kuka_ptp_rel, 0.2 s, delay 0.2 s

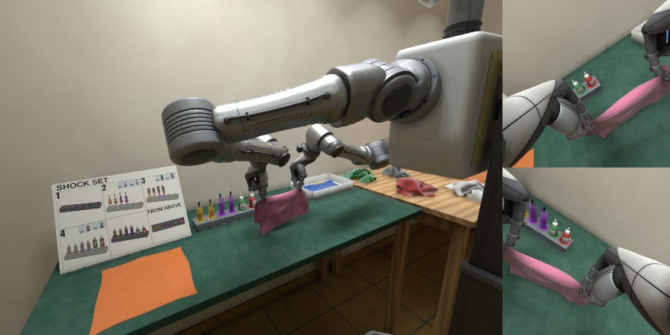R joints 49 7 -70 112 22 -108 94, 471 136 154, -16 9 -98, 99 -1 -16, 0, tips 18 45 132, 19 57 134, 7 48 67, -11 47 60. L joints 27 81 -57 139 35 -62 77, 472 312 155, -16 -8 -98, -99 1 16, 0, tips 17 -40 134, 19 -55 135, 7 -48 68, -11 -46 60. Torso joints 793. Base. Camera -236 700 482, 87 -43 -25, -45 -89 -6

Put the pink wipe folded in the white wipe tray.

R: PTP_REL {A1 0.00, A2 -0.05, A3 -0.04, A4 0.07, A5 -0.04, A6 -0.11, A7 0.06}
L: PTP_REL {A1 -0.10, A2 0.11, A3 0.03, A4 0.10, A5 -0.09, A6 0.07, A7 0.06}
SET_base({forward -1.1, left -29.8, turn_left 0.01})
